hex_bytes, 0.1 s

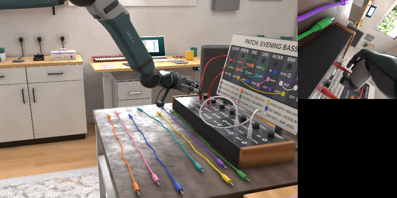R 204 285 1087, 95 29 -8, 8 0 100, 6, tips 18 32 106, 18 62 108, 7 44 74. Camera 1188, 0 28 96, 100 1 0

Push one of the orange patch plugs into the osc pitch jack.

7A68007D6800800800F1C800800800800800800800800800
